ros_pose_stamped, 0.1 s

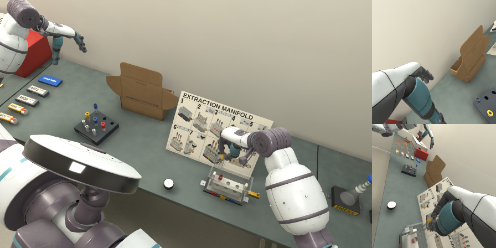R 629 -158 251, 1 5 -100, 36 93 5, 1, tips 21 44 153, 24 73 155, 9 56 79. L 547 638 321, 0 0 -100, -100 0 0, 119, tips 21 14 152, 30 -130 154, 6 -130 154. Camera 39 -313 1063, 56 33 -76, 61 -78 11
right_pose: {position: {x: 0.6289, y: -0.1582, z: 0.2509}, orientation: {x: 0.186, y: 0.982, z: 0.025, w: 0.002}}
right_gripper: {position: 0.0005}
right_thumb: {thumb_x: 0.0213, thumb_y: 0.0435, thumb_z: 0.1532}
right_index: {index_x: 0.0239, index_y: 0.0729, index_z: 0.1551}
right_middle: {middle_x: 0.0090, middle_y: 0.0560, middle_z: 0.0786}
left_pose: {position: {x: 0.5470, y: 0.6379, z: 0.3214}, orientation: {x: -0.707, y: 0.707, z: -0.001, w: 0.000}}
left_gripper: {position: 0.1190}
left_thumb: {thumb_x: 0.0214, thumb_y: 0.0135, thumb_z: 0.1519}
left_index: {index_x: 0.0299, index_y: -0.1296, index_z: 0.1536}
left_middle: {middle_x: 0.0058, middle_y: -0.1301, middle_z: 0.1545}

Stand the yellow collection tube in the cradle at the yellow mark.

right_pose: {position: {x: 0.6352, y: -0.2012, z: 0.2475}, orientation: {x: 0.171, y: 0.985, z: 0.020, w: 0.001}}
right_gripper: {position: 0.0000}
right_thumb: {thumb_x: 0.0244, thumb_y: 0.0627, thumb_z: 0.1471}
right_index: {index_x: 0.0272, index_y: 0.0538, index_z: 0.1480}
right_middle: {middle_x: 0.0090, middle_y: 0.0561, middle_z: 0.0787}
left_pose: {position: {x: 0.5474, y: 0.6380, z: 0.3211}, orientation: {x: -0.707, y: 0.707, z: 0.000, w: 0.000}}
